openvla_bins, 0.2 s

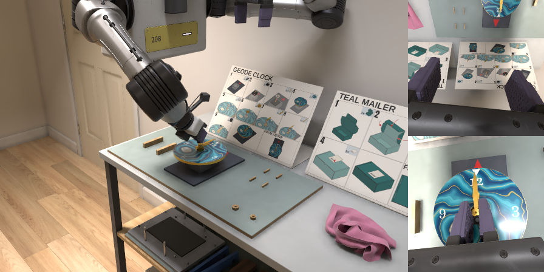R -14 -3 1272, 46 42 78, 76 28 -59, 12. L 140 -336 1133, -3 93 37, -56 -33 76, 94. Base. Camera 670, 1 -91 -42

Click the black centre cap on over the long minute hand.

129 127 131 128 128 128 22 128 128 128 128 128 128 255 128 128 128
